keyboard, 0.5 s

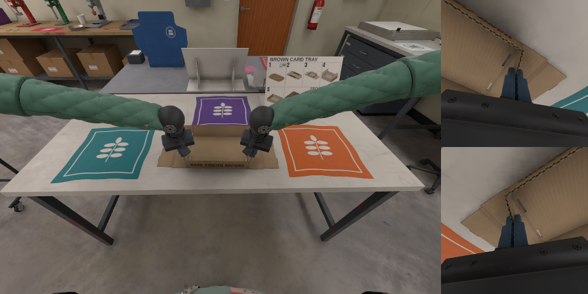R 135 532 483, 0 98 19, -94 -6 33, 2. L -157 531 486, 1 98 19, -95 6 -30, 2. Base. Head 0 45. Camera 587, 0 71 70, 100 0 0

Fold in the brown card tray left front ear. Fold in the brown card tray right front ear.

R> a16 r1 w3 q18 l3 x2 L> d15 w3 e18 j4 x1
